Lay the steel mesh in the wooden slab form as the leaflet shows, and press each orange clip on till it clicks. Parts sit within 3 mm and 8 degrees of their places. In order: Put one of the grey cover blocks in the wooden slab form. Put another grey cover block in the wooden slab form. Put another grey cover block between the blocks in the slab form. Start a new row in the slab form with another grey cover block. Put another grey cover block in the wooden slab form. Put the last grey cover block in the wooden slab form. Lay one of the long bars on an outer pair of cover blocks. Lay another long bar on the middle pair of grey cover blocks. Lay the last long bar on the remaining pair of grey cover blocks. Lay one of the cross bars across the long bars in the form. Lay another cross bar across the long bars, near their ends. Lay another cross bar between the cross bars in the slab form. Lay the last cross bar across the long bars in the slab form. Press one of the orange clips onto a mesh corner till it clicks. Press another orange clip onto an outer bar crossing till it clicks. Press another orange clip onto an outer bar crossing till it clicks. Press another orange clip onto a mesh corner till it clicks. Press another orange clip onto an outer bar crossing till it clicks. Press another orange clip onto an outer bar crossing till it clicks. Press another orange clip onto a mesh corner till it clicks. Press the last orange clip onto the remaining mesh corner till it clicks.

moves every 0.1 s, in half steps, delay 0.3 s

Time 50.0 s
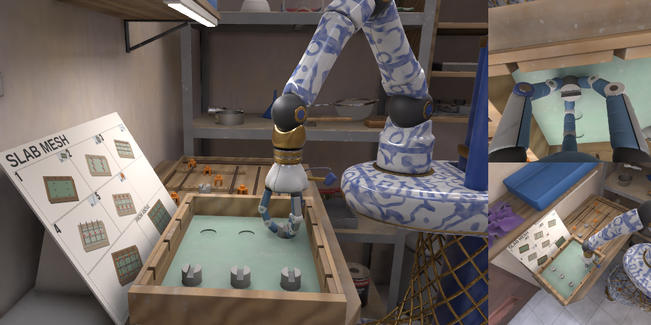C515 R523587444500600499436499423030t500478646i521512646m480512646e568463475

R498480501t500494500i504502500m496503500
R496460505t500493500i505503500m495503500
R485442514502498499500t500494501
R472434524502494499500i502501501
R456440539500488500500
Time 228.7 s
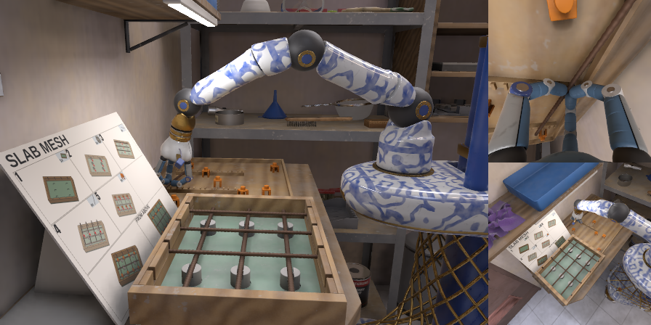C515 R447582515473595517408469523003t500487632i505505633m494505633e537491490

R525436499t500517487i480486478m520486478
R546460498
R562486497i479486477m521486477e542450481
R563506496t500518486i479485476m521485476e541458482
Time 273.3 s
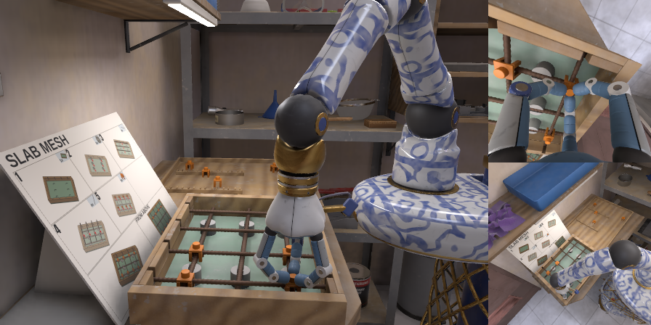C515 R519582384498600500476499403012t500486632i513508632m489507632e566470430

R485464561499502498500i507504499
R476476595501506497500i502501500
R470488619502514499500
R468496628502518499500m499500500
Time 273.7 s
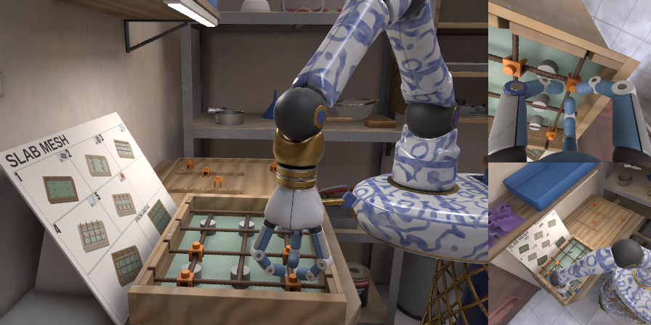C515 R518578387498600500476499403027t500479632i520511632m482511632e568466434

R467498633500522500500
R466500631500524500500
R467500630502524499500
R468500632502522499500
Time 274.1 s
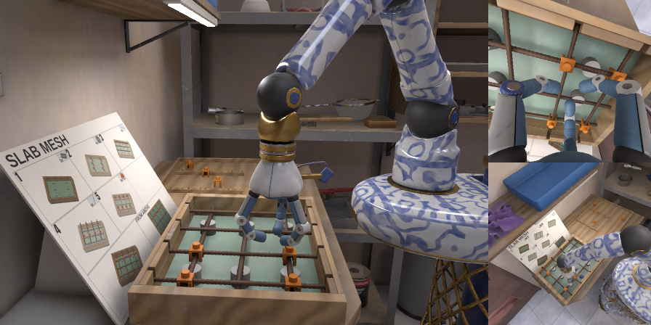C515 R512575412499600500466499406030t500477632i520512632m481512632e567461446

R467500633502522499500
R467500633502524499500
R466500631503524501500e483504537
R466500631503524501500
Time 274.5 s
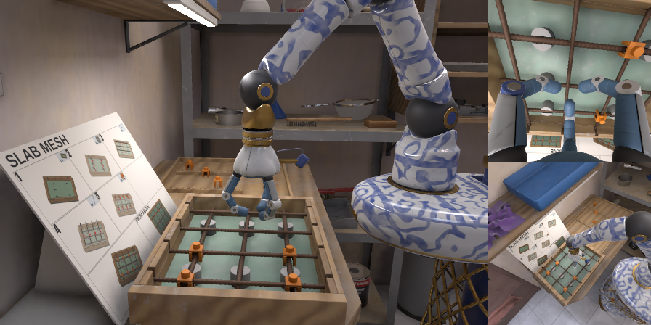C515 R505575439499600500451499413030t500477632i520512632m480511632e564459457

R467500630500524500500
R466500631500524500500
R467500633503524501500
R469500629503522501500
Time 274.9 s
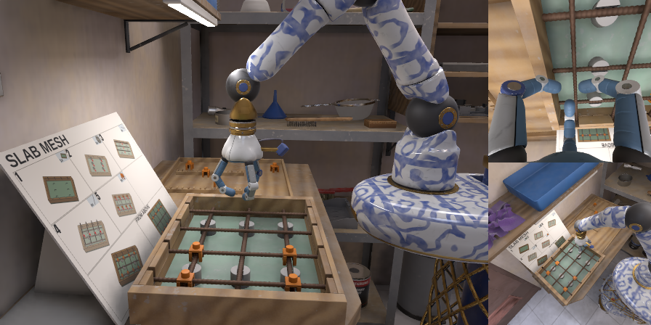C515 R498575467499600501437500423030t500477632i520512632m480511632e560461466

R469500629501522502500
R467500633501524502500
R467500633501522502500
R467502630501520502500
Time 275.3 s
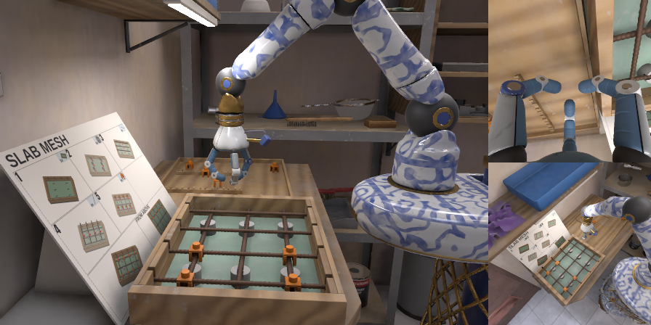C515 R491575494500600501425501434030t500477632i520512632m480511632e553465477

R470512619501514502500
R474526603501508502500e466556549
R484536566
R491540531
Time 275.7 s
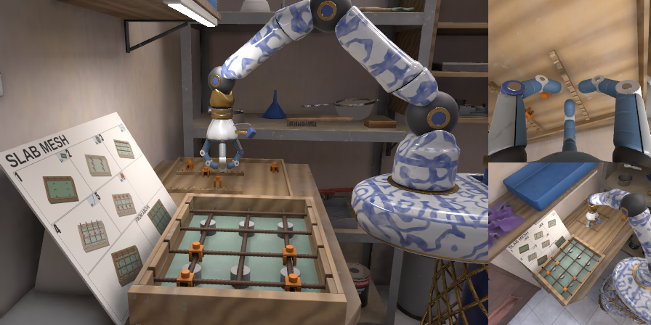C515 R484576521500600501415500447030t500477632i520512632m480511632e546475489

R497526511
hold
hold
R501500497
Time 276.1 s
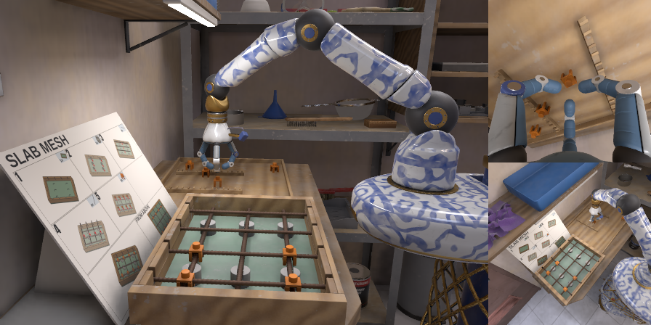C515 R481583534500600501414501448030t500477632i520512632m480511632e542483495

R499502498t500502500i498499500m502499500
R501510497t500505500i496498500m504498500
R501518497500502500500
R501522497i496498500m504498500
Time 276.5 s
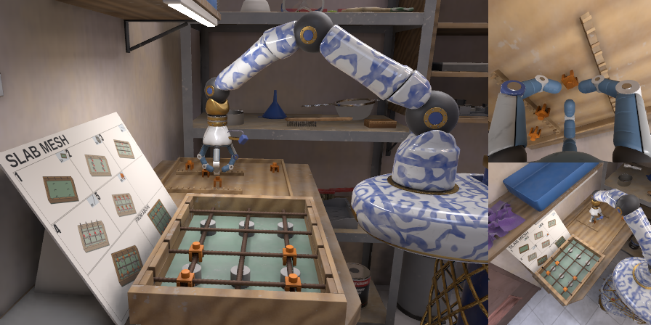C515 R481583534499600502414500448030t500477632i520512632m480511632e542482494

R499522498t500503500i496498500m504498500
R500514500m504498500
Rt500503500i496498500m504497500
Rt500504500i496498500m504497500
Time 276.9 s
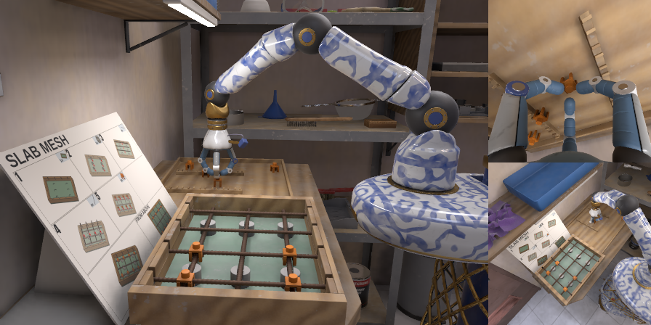C515 R481587533499600502414500449020t500482632i516509632m484509632e541484495

Ri496498500m504497500
Rt500504500i496498500m504498500
Rt500503498i496497497m505497496
Rt500510492i486492488m515492487
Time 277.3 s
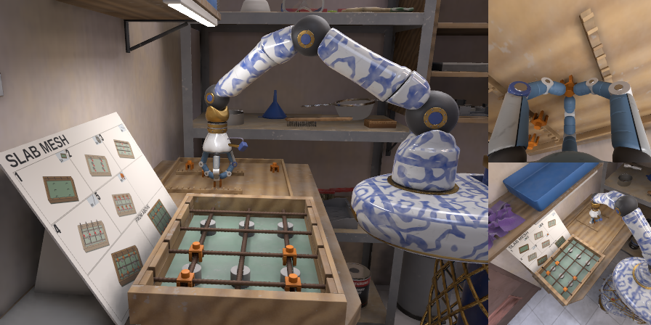C515 R481588533499600502414500449012t500486632i512507632m488507633e541485495

Rt500517486i478487478m522487477
Rt500518485i476486476m524486475
hold
R500496500
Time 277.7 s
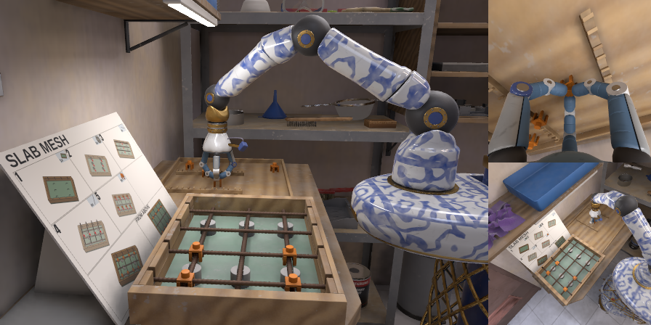C515 R481588533499600502414500449008t500487632i511506632m490506632e541485495

R501480497m523486476
R500460493
R500438481
R499426463
R499430437501500497500
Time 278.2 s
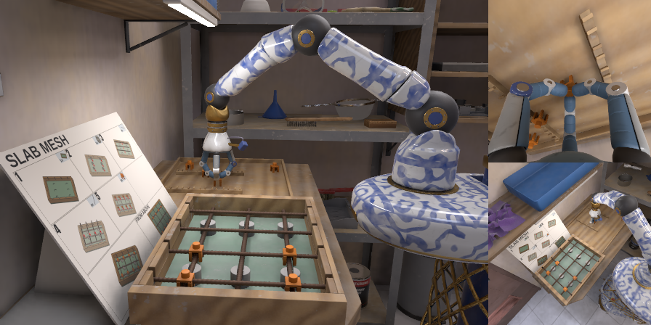C515 R481586533499600502414500449008t500488632i511507632m490506632e542482494

R499448414
R498470393499502498500
R497484377500504500500
R499494369500504500500
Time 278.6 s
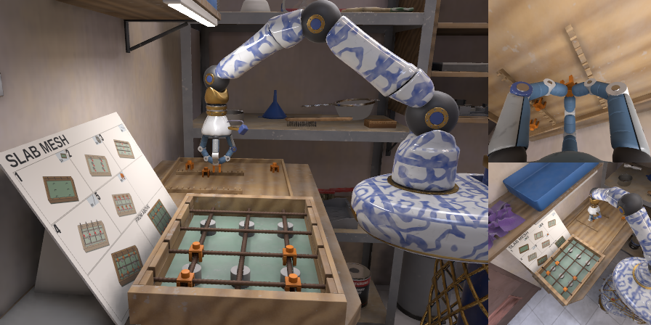C515 R481572523500600502414501449008t500488632i511507632m490506632e547474486

R499500365499504498500
R500500366497504499500
R500500366497504499500e510494435
R499498365500504500500
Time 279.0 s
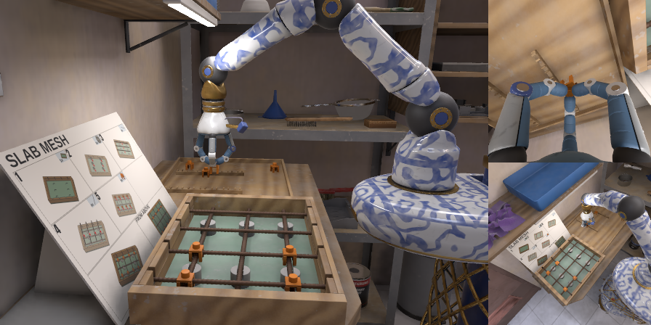C515 R481569498499600502413500451008t500488632i511507632m490506632e550468473

R498500363500504500500
R497500366500504500500
R498502370497504499500
R499510376497504499500
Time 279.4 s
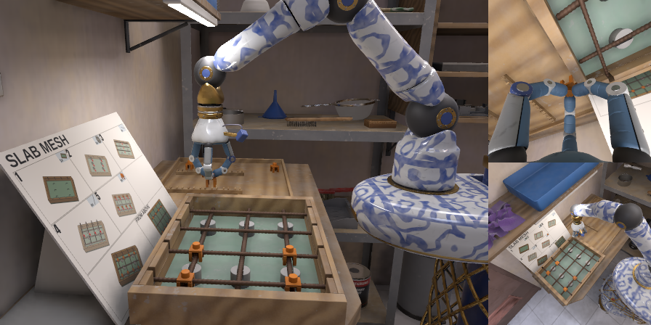C515 R480569470499600502411500454008t500488632i511507632m490506632e552468460

R501520391
R500528423
R499532456
R498522482
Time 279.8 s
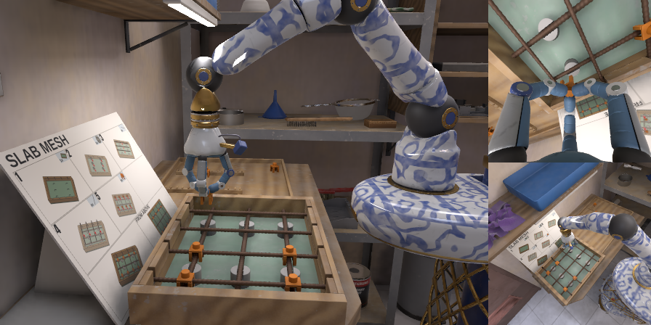C515 R480570443499600501410500457008t500488632i511507632m490506632e552471449

hold
hold
hold
R501512502501502502500
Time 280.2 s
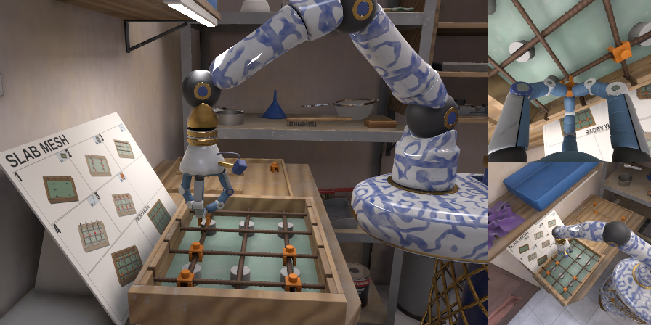C515 R480576434499600501410499457008t500488632i511507632m490506632e551474446

R501524502
R501528502
R501528502
R501524502
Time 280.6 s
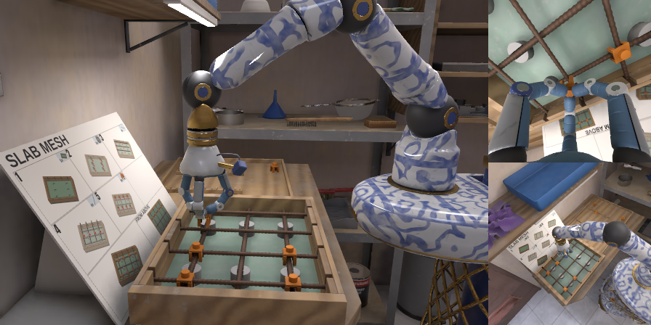C515 R480577434498600501409499458008t500488632i511507632m490506632e550475446

R500520500
R500516500
R500520500
hold
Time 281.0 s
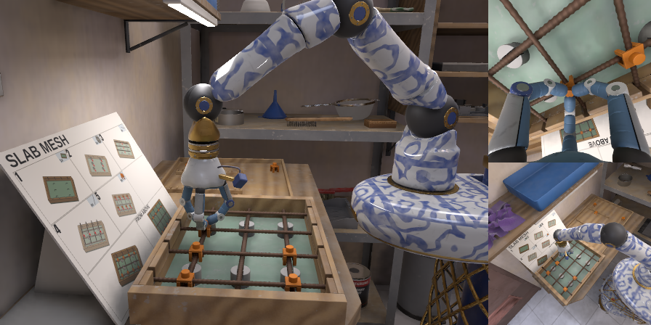C515 R480582435498600501409499458008t500488632i511507632m490506632e549476446

R500516500
R500506500
R500498500
R500496500
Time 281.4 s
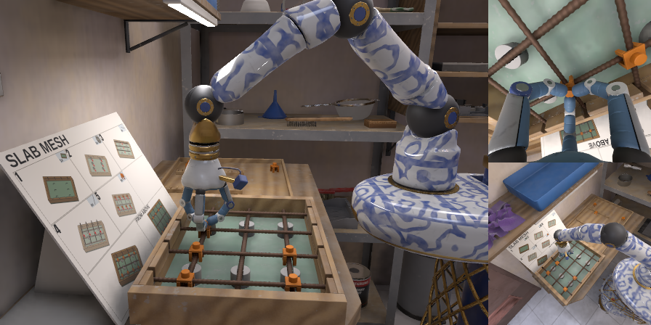C515 R480582435498600501409498458008t500488631i511507631m490506632e549476446

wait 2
R500498500t500510493i487492489m514492489
Rt500500499i499500500m501500500
R500500500t500499500i501500500m499500500
Rt500498500i501501500m498501500
Rt500498500i502501500
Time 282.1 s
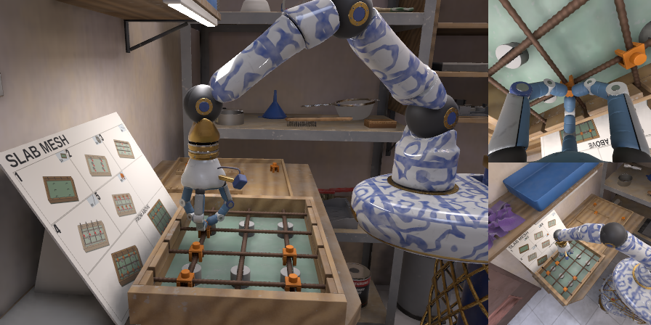C515 R480582435498600501409499458011t500486632i512507632m489506633e549476446

R500496500t500497500i502501500m498501500
R500482500t500497500i503502500m497502500
R500464500t500498500i502501500
R501452502
R500452500m498501500
R500470500i501500500
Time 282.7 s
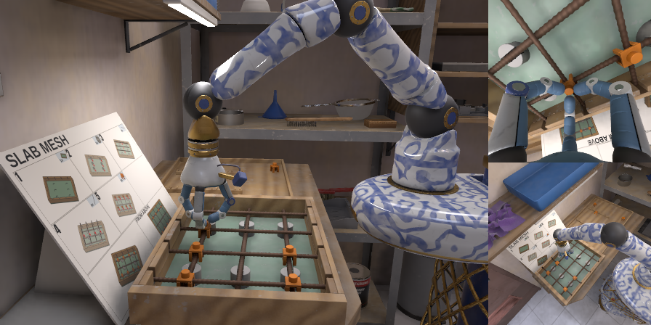C515 R480579435498600501409499458017t500483632i514508632m486508632e550475446

hold
hold
hold
hold
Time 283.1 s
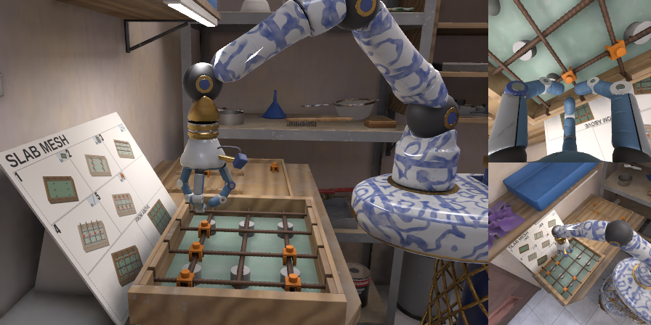C515 R480572435498600501409499458019t500482632i515509632m484509632e552472447

B500494500
B500483500
B500471500
B500461500
B499452500
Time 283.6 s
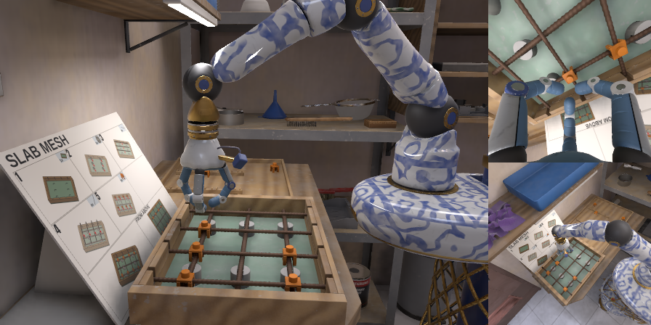C515 R480572437498600502409499458019t500482632i515509632m484509632e552472450

B499445500
B500440500
B500440500
B500440500
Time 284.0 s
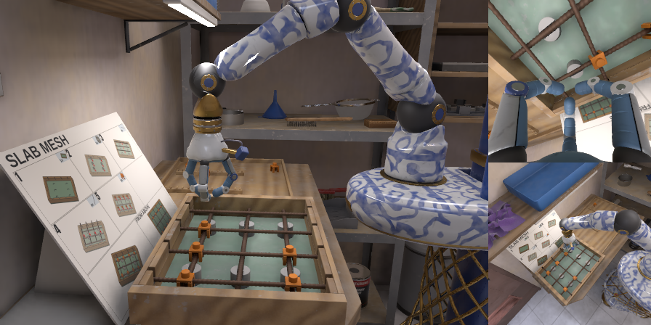C515 R481572456498600501409499458020t500482632i515509632m484509632e553472469

B499445500
B499452500
B500461500
B500472500
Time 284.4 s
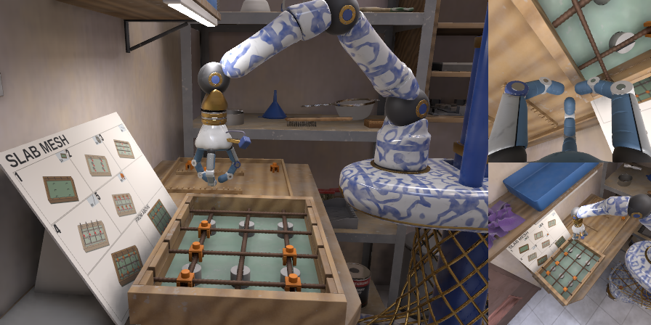C515 R483572481498600501409499458020t500482632i515509632m484509632e555472493

B500484500
hold
hold
hold
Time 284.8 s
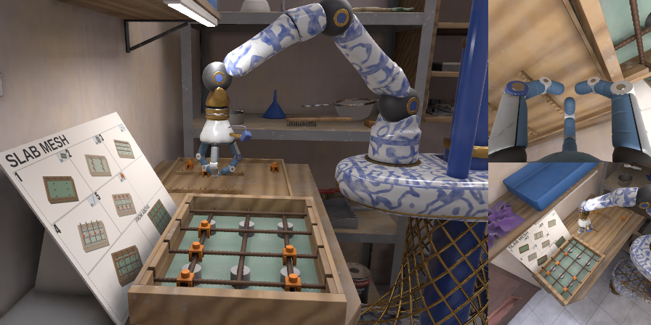C515 R483572493498600501409499458020t500482632i515509632m484509632e556472505

hold
hold
hold
R497500518t500495500i505503500m496502500
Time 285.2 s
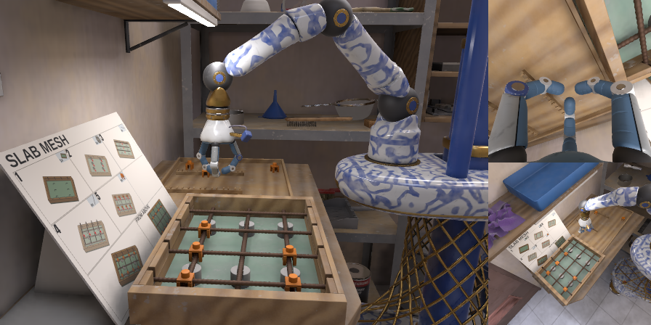C515 R483572493498600501409499458020t500482632i515509632m484509632e556472505

R492500540t500495500
R483500576500498500500t500495500
R477498603
R473498624500496500500
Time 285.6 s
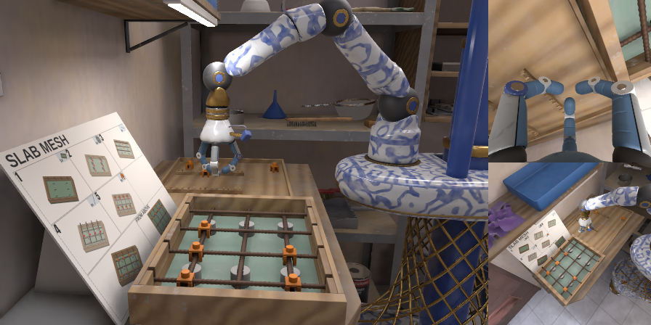C515 R483572497498600501409499458026t500479632i518510632m482510632e555472507

R473500632t500500501
R470500635500496500500
R472500634
R473504629500496500500
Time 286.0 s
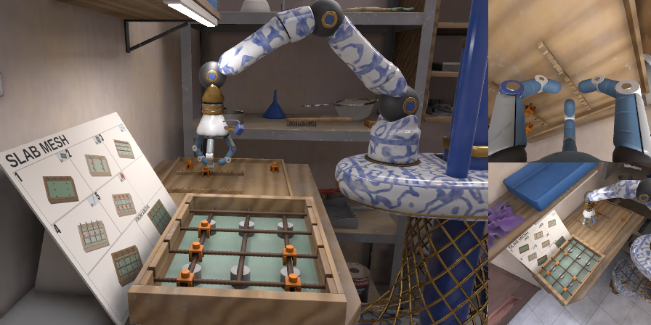C515 R477572521498600501410499455030t500477632i520511632m480511632e551473518

R474514619
R478526598
R483538576
R490544546
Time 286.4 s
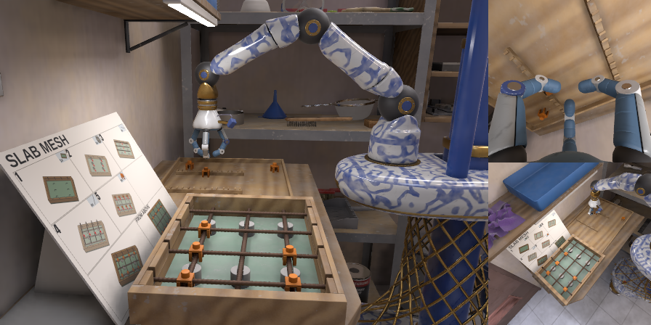C515 R472573547499600501412500453030t500477633i520511632m480511632e545478532

R496544524
R498528508
hold
hold
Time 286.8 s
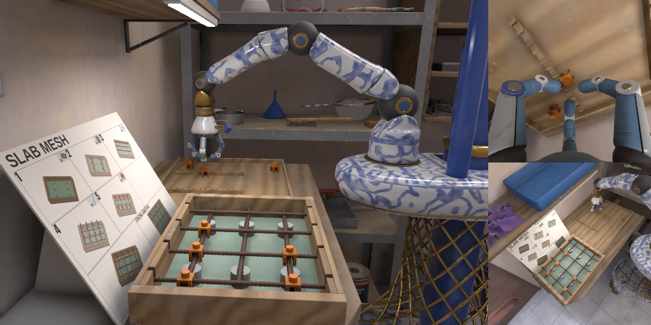C515 R469582558499600501412500453030t500477633i520511632m480511632e541485538

hold
hold
hold
hold
R501500502
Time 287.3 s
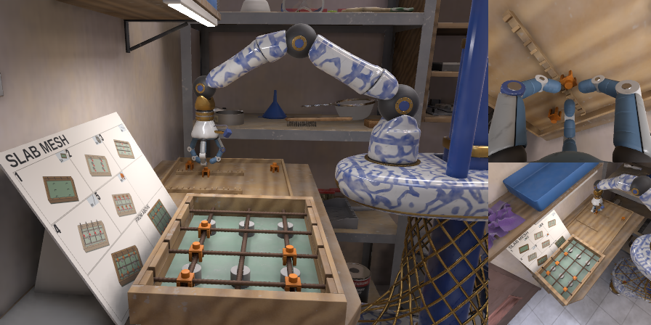C515 R469583559499600501412500453030t500477633i520511632m480511632e541486538

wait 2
R500498500
R500500500500498500500t500503500i498499500m502499500
R500508500t500505500i496498500m504498500
R500518500502498499500t500505500
R500522500t500504500i496498500m504498500
R500522500t500504500i496498500m504498500
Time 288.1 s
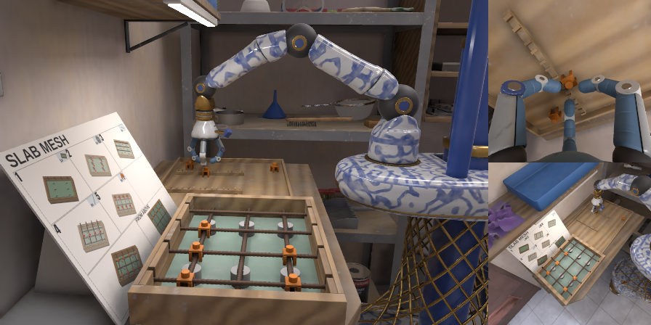C515 R469583559499600501412500452028t500478633i520511632m481511632e540486538

Rt500504500i496498500m504498500
Rt500504500i496498500m504497500
R500500500t500504500i496498500m504497500
Rt500504500i496498500m504497500
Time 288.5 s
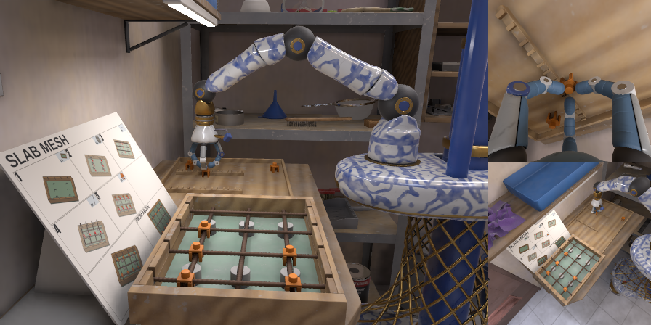C515 R469588559500600502412501452017t500484633i515509632m486508633e539488538

Rt500500499i499500500m501500500
Rt500507494i490494492m510494492
Rt500514488i481489482m519489482
Rt500519484i476486475m524486474
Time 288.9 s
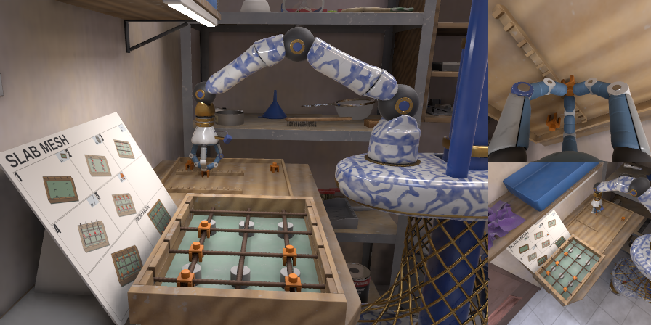C515 R469588559499600502412501452010t500487633i512507633m489506633e539488538

Rm524487476
Ri477486477
R500496500t500518486
R502476499
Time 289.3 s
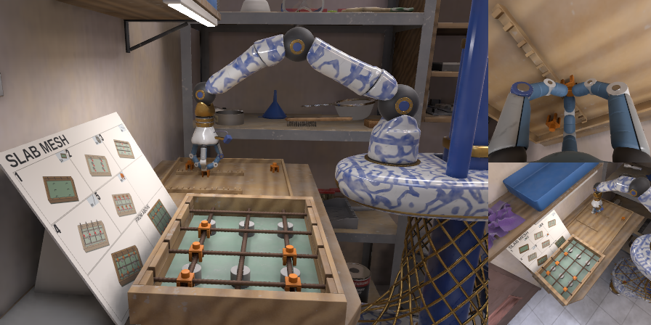C515 R469588559499600502412501452008t500488632i511507632m490506632e539488538

R505454492
R512430474e523458476
R520418452
R533428419
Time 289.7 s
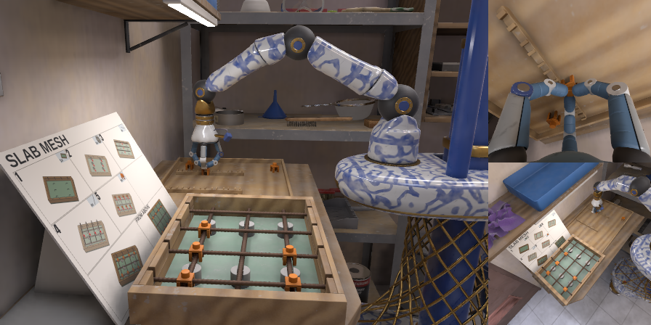C515 R470584558499600502412500452008t500488632i511507632m490506632e541485538

R544452396
R550476378
R553490372
R554498371499498498500
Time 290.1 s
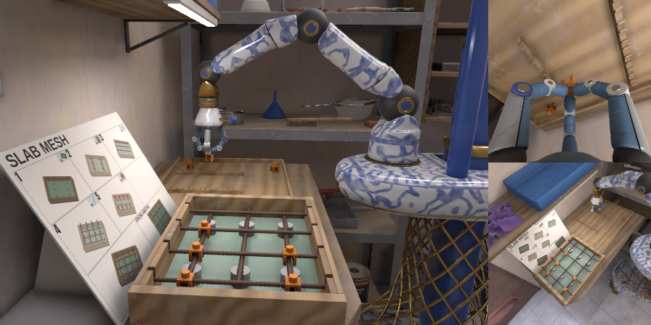C515 R476570544499600502412500452008t500488632i511507632m490506632e549473529

R554500371
R556500369
R556498369
R554498371
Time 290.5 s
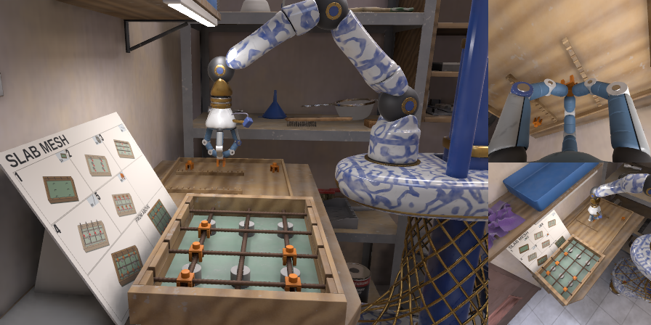C515 R487569517498600502413499452008t500488632i511507632m490506632e558466517

R554500371e532494445
R554500371e531500443
R554500371
R554500371
